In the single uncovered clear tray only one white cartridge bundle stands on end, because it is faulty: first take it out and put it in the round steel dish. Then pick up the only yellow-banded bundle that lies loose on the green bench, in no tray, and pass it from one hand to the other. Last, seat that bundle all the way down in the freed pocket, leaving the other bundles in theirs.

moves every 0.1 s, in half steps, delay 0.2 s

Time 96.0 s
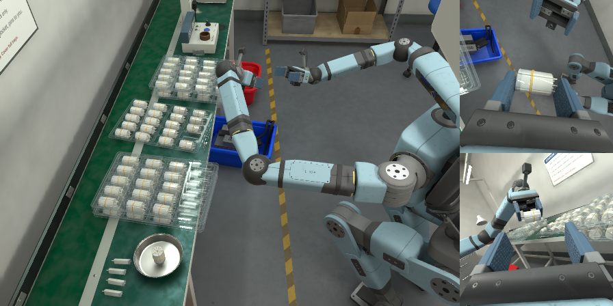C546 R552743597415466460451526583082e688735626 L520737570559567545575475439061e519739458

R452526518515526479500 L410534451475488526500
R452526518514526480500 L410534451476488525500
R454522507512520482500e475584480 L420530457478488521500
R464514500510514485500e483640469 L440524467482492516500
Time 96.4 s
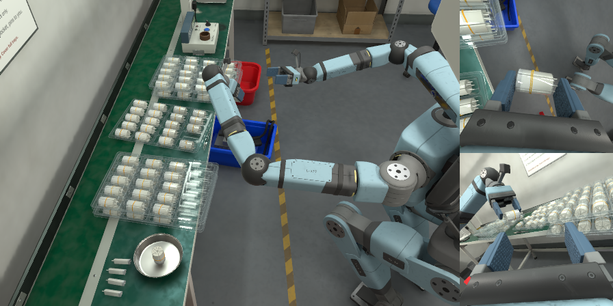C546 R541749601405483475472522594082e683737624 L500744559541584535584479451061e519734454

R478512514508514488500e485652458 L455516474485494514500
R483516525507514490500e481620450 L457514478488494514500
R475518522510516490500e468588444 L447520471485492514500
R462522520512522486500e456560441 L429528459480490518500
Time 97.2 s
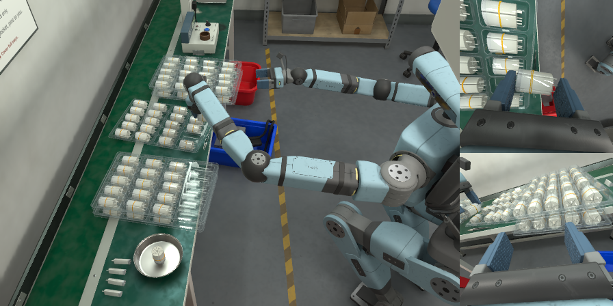C546 R526757608400508502503508600082e670774606 L470755542513598512594491468061e519729454

R482506505506512492500e479490485 L463512480490494510500
R493502503 L484504491495498507500
hold
R500500500
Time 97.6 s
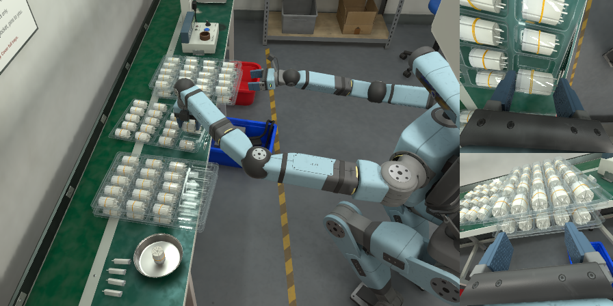C546 R519761610403517516516500599082e663772600 L457760534501600501597499475061e519728457

hold
L502510501
L502530501
L502544501
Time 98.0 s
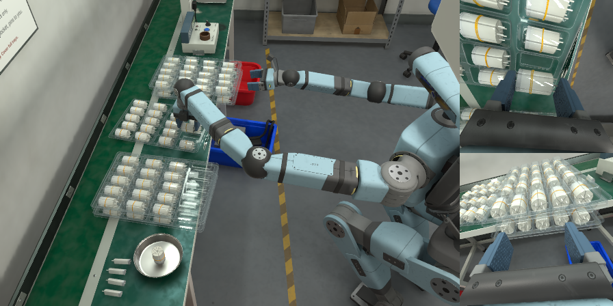C546 R519761610403518517517500599082e662772600 L457760534500600500597500475061e519728457

L502546501499500497500
L502538501e500510500
L502530501
L500518500
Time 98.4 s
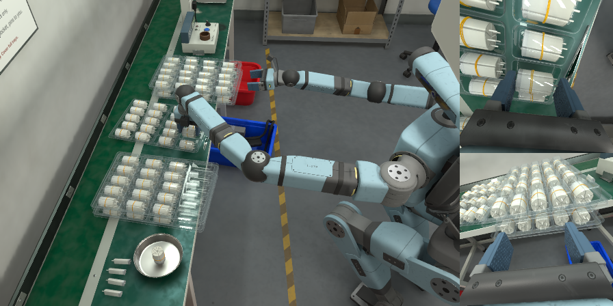C546 R519761610403518517517500599082e662772600 L457768534500600500597500475061e519732456

L500508500
hold
hold
L500500500500500500513
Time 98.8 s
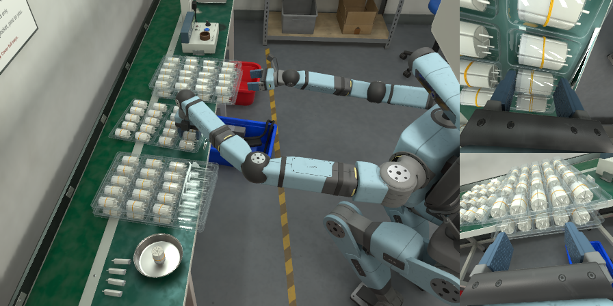C546 R519761610403518517517500599082e662772600 L457772534501600500597499475061e519733456

hold
hold
hold
L500490500
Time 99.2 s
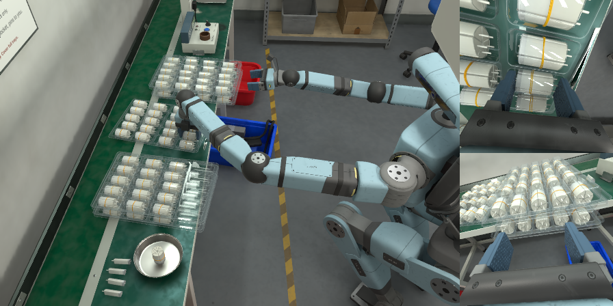C546 R519761610403517517517500599082e662772600 L457772534501600500597499475066e519733456

L500468500
L500442500
L500418500
L500404500
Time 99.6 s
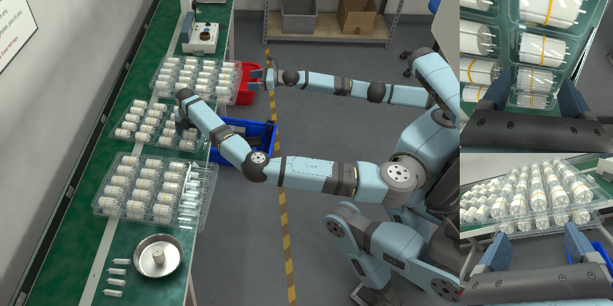C546 R519761610403518517517500599082e662772600 L457769534501600500597499475074e519732456

L500402500e510450514
L500416500
L500438500
L500462500
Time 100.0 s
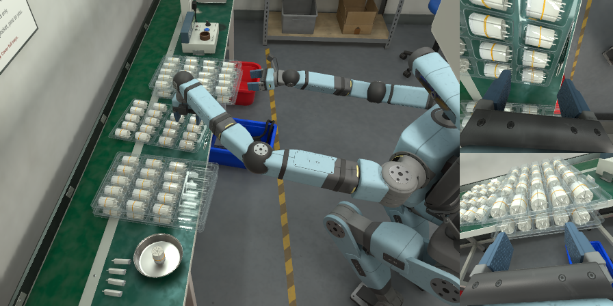C546 R519761610403518517517500599082e662772600 L457750534501600500597499475074e520723459

hold
R500498500 L500496500
hold
hold
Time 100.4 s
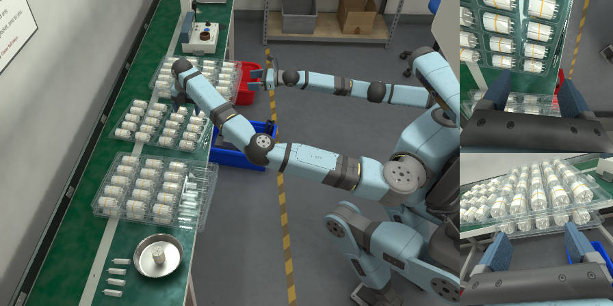C546 R519761610403517517517500599082e662772600 L457740534501600500597499475074e521718462

Re503490507
Re505468521
Re507454529
Re505448528
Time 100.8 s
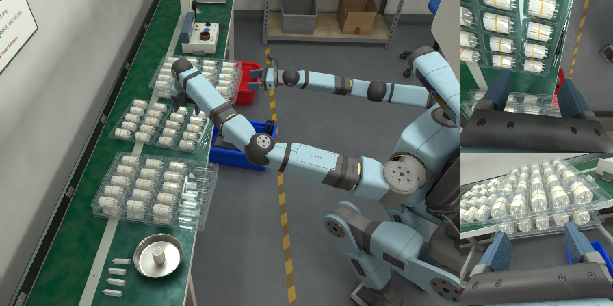C546 R519761610403517517517500599082e662771601 L457740534501600500597499475074e521718462

R500500500e505444525
Re504448519
Re503448517
Re503448514
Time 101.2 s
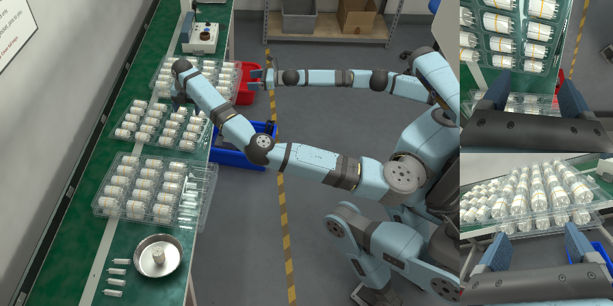C546 R519761610403517517517500599082e664760607 L457740534501600500597499475074e521718462

R492500502e493454503
R475500505e472468484
R461500505e461474468
R455502506
